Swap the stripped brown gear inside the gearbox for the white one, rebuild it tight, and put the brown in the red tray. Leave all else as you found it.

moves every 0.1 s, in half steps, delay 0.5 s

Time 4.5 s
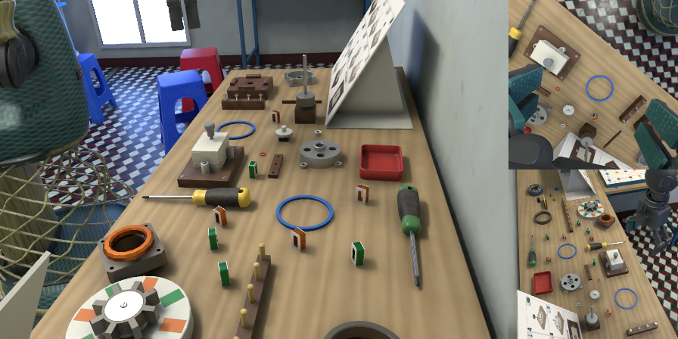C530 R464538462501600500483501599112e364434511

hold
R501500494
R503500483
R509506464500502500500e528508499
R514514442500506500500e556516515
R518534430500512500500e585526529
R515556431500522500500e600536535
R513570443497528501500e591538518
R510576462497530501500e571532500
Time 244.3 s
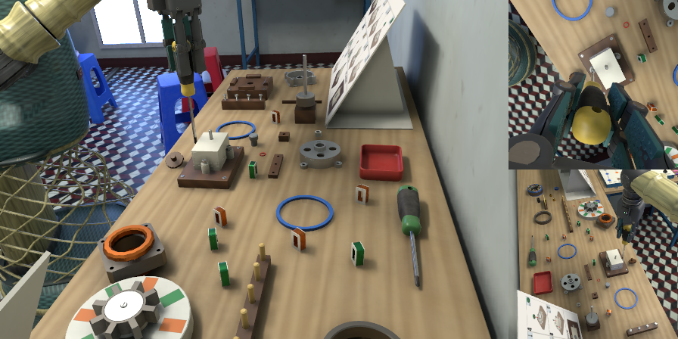C530 R465551439499600499570500429031e435496556

R496498500500410500500e504508505
R496498500497412501500e498498499
R497500498499412502500e493488496
R495498497500404500500e480470487
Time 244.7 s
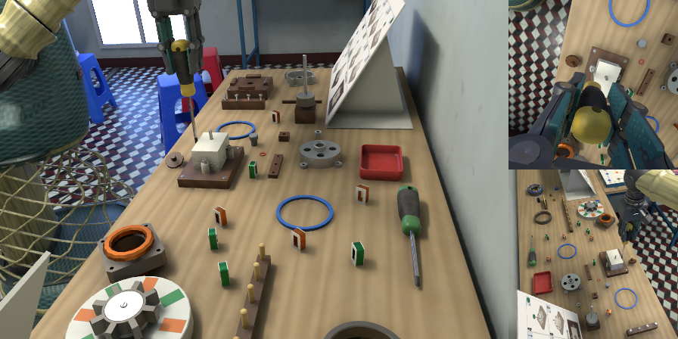C530 R464551440501600498600499501031e428485555

R496500495500396500500e467450477
R496498495498390499500e457438470
R498496495498386499500e453434465
R500498496500386500500e451434457
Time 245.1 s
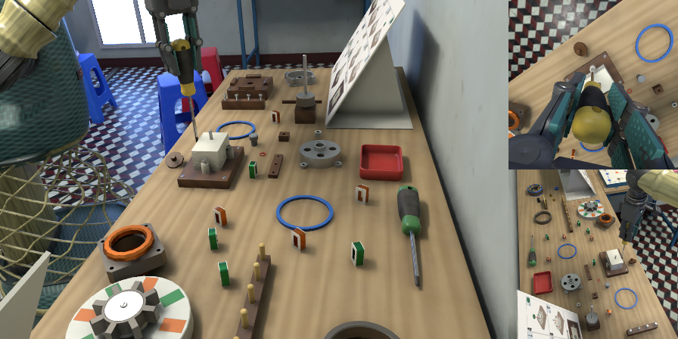C530 R463551440502600498578500563031e427484555

R501500494500386500500e449436451
R503498495500386500500e449438447
R504498497500386500500e447438443
R504498497501386498500e445442438
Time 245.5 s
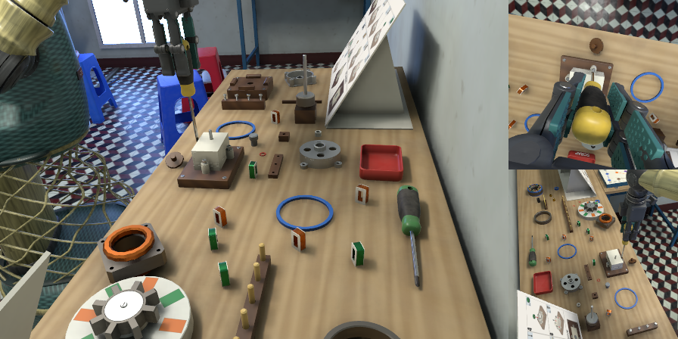C530 R462551439503600499511501599031e419472549

R504498497501388498500
R504498497499424497500e459464454
R502498501498468499500
R501500503500494500500
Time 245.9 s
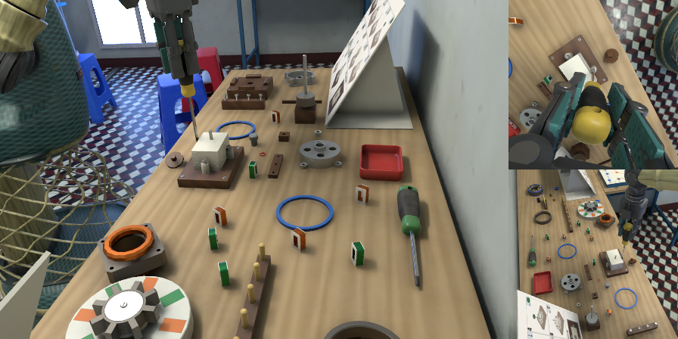C530 R463551438502600501432501573031e408458538

hold
R498498499
R497498501499500502500
hold
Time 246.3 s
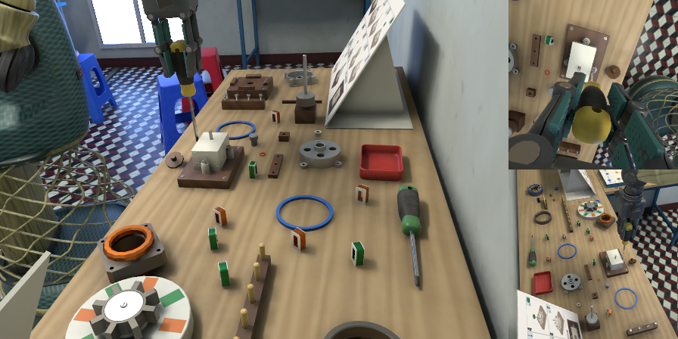C530 R464551437502600502401502516031e400451529

R497498501497500501500
R497498501
hold
hold
